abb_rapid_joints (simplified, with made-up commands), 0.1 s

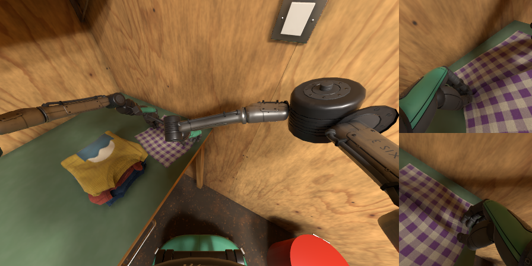R joints 95 6 -110 89 51 -82 125, 516 58 829, 7 11 -99, 87 -50 1, 22, tips 15 29 125, 22 66 126, 4 66 126, -13 65 122, -29 70 110. L joints 91 46 -107 68 117 -35 -24, 626 226 817, -7 -11 -99, -83 56 0, 0, tips 15 -40 125, 22 -52 126, 4 -53 125, -13 -47 122, -28 -49 109. Torso joints 241. Base. Head 0 40. Camera 139 0 1292, 68 0 -74, 0 -100 0
T_ROB_R: MoveAbsJ [94.7,6.2,-110.3,88.5,50.6,-81.7,125.2], v10, fine, tool0;
T_ROB_R: g_MoveTo 21.5;
T_ROB_R: Set_thumb [15.3,29.4,124.9];
T_ROB_R: Set_index [22.2,66.3,126.0];
T_ROB_R: Set_middle [3.8,65.5,126.4];
T_ROB_R: Set_ring [-12.6,65.4,122.1];
T_ROB_R: Set_little [-28.8,69.6,110.4];
T_ROB_L: MoveAbsJ [91.3,45.6,-107.3,68.4,117.1,-34.7,-23.6], v10, fine, tool0;
T_ROB_L: g_MoveTo 0.0;
T_ROB_L: Set_thumb [15.2,-40.2,125.2];
T_ROB_L: Set_index [22.0,-52.3,126.3];
T_ROB_L: Set_middle [4.1,-52.8,125.1];
T_ROB_L: Set_ring [-12.6,-46.8,122.0];
T_ROB_L: Set_little [-27.7,-49.0,108.9];
Set_torso [241.2];
Set_base [0.0,0.0,0.0];
Set_head [0.0,40.2];

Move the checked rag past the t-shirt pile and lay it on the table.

T_ROB_R: MoveAbsJ [94.5,4.9,-110.2,88.1,50.5,-83.6,126.9], v60, fine, tool0;
T_ROB_R: g_MoveTo 39.2;
T_ROB_R: Set_thumb [14.5,19.0,123.9];
T_ROB_R: Set_index [21.1,73.5,124.7];
T_ROB_R: Set_middle [3.8,74.5,125.4];
T_ROB_R: Set_ring [-12.6,74.4,122.1];
T_ROB_R: Set_little [-28.1,75.9,109.6];
T_ROB_L: MoveAbsJ [90.8,45.4,-107.2,67.9,117.3,-34.8,-24.0], v30, fine, tool0;
T_ROB_L: g_MoveTo 0.6;
T_ROB_L: Set_thumb [19.4,-74.4,107.9];
T_ROB_L: Set_index [18.9,-31.8,117.0];
T_ROB_L: Set_middle [4.4,-44.4,121.3];
T_ROB_L: Set_ring [-12.6,-47.6,122.0];
